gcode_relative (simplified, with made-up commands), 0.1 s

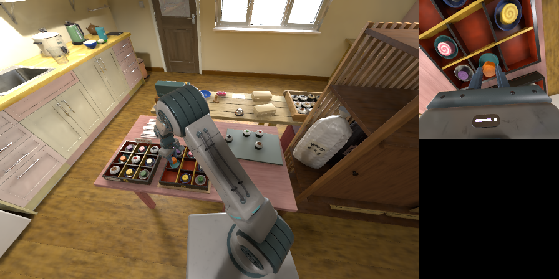R 482 325 880, -1 0 -100, -87 49 1, 30. Base. Camera 2 146 1570, 66 -4 -75, -5 -100 0

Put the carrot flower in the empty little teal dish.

G91 G1 X0.0 Y-0.7 Z-12.2 A0.0 B0.0 C0.0 S29.3
